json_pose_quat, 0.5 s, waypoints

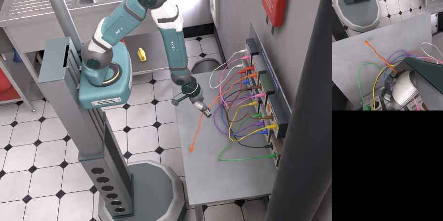R 449 -123 262, 53 -63 -57, 1 68 -74, 0, tips 17 42 107, 19 52 108, 6 45 62. Camera 326 -975 1359, -4 64 -76, 99 -9 -13
{"arm": {"position": [0.449, -0.123, 0.262], "rotation": [0.254, -0.108, 0.880, -0.387], "gripper": 0.000, "thumb": [0.017, 0.042, 0.107], "index": [0.019, 0.052, 0.108], "middle": [0.006, 0.045, 0.062]}}

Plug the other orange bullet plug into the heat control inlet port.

{"arm": {"position": [0.446, -0.013, 0.167], "rotation": [0.264, -0.038, 0.909, -0.321], "thumb": [0.018, 0.047, 0.104], "index": [0.020, 0.046, 0.105], "middle": [0.006, 0.045, 0.063]}}
